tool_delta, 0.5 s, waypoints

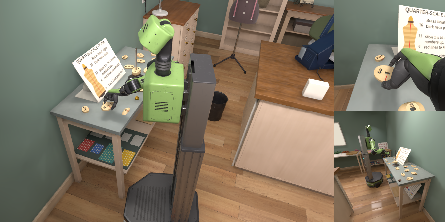R -299 954 1184, -38 88 -29, -73 -10 67, 34, tips 15 13 124, 15 79 125, 6 43 65, -10 42 57. Base. Camera 1811, 4 64 77, 100 -6 0

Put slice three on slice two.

R500489489513495486486t502513499i501488498m500501498r500501499 B500500500
